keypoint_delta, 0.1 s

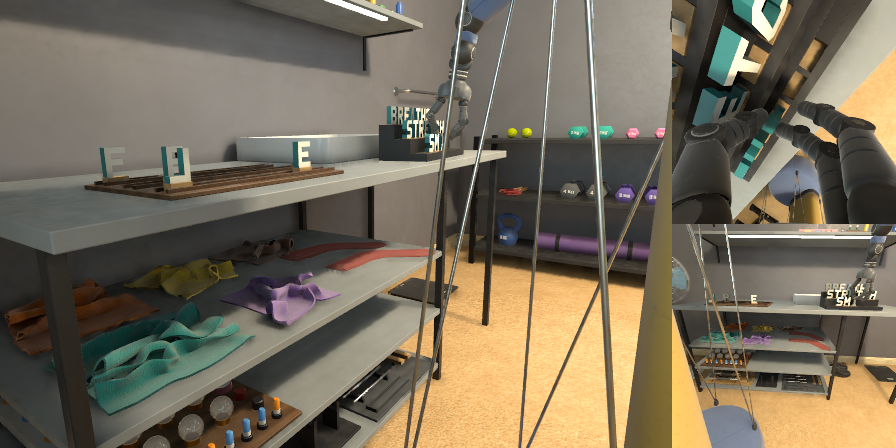R 376 23 1564, -16 98 10, 98 17 -8, 22, tips 0 -32 176, 15 26 178, -15 -1 171. Base. Camera 906, 0 21 98, 100 2 0

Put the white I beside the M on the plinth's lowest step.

R501500500515503498486498501t500503499i500501500m500497498 B500500500
